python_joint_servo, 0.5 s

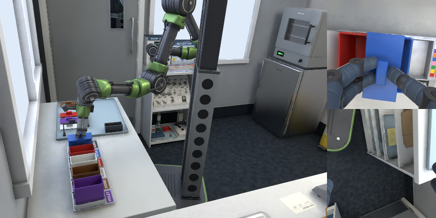R joints -12 -40 135 0 -112 -9, 225 -174 128, 35 18 -92, 87 31 39, 126, tips 0 -75 146, 12 74 147, -12 74 147. L joints 46 15 88 40 -107 72, 469 523 144, 15 11 -98, 37 -93 -5, 9, tips 0 14 145, 12 -13 147, -12 -13 146. Torso joints 758. Base. Camera 136 1503 746, -2 -90 -43, -100 -1 7
right.servo_j([-0.212, -0.706, 2.362, 0.004, -1.955, -0.154])
right.gripper.move(0.126)
right.move_thumb(0.000, -0.075, 0.146)
right.move_index(0.012, 0.074, 0.147)
right.move_middle(-0.012, 0.074, 0.147)
left.servo_j([0.805, 0.258, 1.541, 0.692, -1.874, 1.262])
left.gripper.move(0.009)
left.move_thumb(0.000, 0.014, 0.145)
left.move_index(0.012, -0.013, 0.147)
left.move_middle(-0.012, -0.013, 0.146)
torso.move(0.758)
base.move(0.000, 0.000, 0.000)

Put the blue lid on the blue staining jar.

right.servo_j([-0.213, -0.706, 2.362, 0.005, -1.955, -0.152])
left.servo_j([0.753, 0.235, 1.523, 0.659, -1.807, 1.300])
left.gripper.move(0.000)
left.move_thumb(0.000, 0.004, 0.141)
left.move_index(0.012, -0.003, 0.143)
left.move_middle(-0.012, -0.005, 0.143)
